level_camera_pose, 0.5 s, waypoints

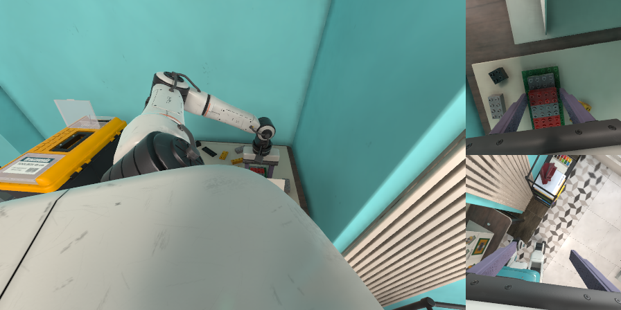R 303 188 -145, 0 100 0, 29 0 -96, 128. L 103 552 489, 0 100 1, -99 0 11, 77. Base. Head 73 40. Camera 607, 0 64 77, 100 0 0
R576547214500600500529500404128 L526638372500600501401500511077 B500500500 E500500

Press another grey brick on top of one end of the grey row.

L533629373501600493403500477077
